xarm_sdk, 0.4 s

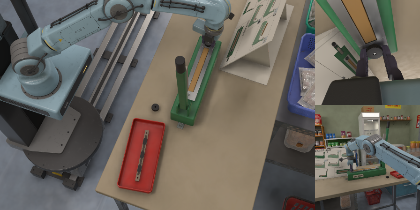R 673 306 87, 0 1 -100, -98 20 0, 26. Base. Camera 823 -599 1329, -18 42 -89, 94 34 -3
arm.set_servo_cartesian([673.0, 305.7, 87.1, -179.9, 0.5, -101.4])
arm.set_gripper_position(310)
base.move(0.0, 0.0, 0.0)

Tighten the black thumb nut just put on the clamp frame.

arm.set_servo_cartesian([670.8, 299.1, 86.1, -180.2, -0.1, -124.1])
arm.set_gripper_position(254)
base.move(0.0, 0.1, 0.0)
